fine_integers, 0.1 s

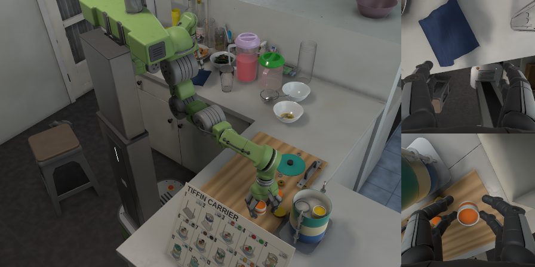R 62 -692 135, -1 0 -100, -94 34 0, 52, tips 19 -34 147, 18 34 146, -18 29 149, -18 -29 149. L 459 263 151, 0 0 -100, 0 -100 0, 126, tips 18 74 147, 18 -74 147, -18 -74 147, -18 74 147. Base. Camera -592 -1260 1253, 44 61 -66, 79 -61 -5
6244,-69164,13480,18066,-25612,-3,5196,1854,-3417,14651,1842,3379,14639,-1842,2924,14891,-1842,-2920,14900,45922,26284,15118,-31392,6,-4,12610,1842,7400,14657,1842,-7408,14653,-1842,-7408,14653,-1842,7408,14654,0,0,0

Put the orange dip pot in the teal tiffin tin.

9756,-71136,17878,20180,-24094,-36,5251,1854,-3435,14653,1842,3428,14710,-1842,2589,14893,-1842,-2491,14839,45915,26273,15127,-31406,6,4,12610,1842,7400,14657,1842,-7408,14653,-1842,-7408,14653,-1842,7408,14654,17,8,1
